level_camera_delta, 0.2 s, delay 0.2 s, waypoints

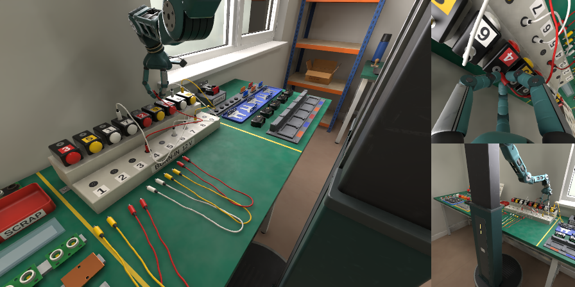R -213 285 719, -7 98 -21, -34 -22 -92, 11, tips 0 -13 151, 12 7 152, -12 7 152. Base. Camera 442, 1 58 82, 100 -2 0

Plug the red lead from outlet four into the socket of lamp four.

R503505507506500498489t500501500i495497498m504497498 B500500500
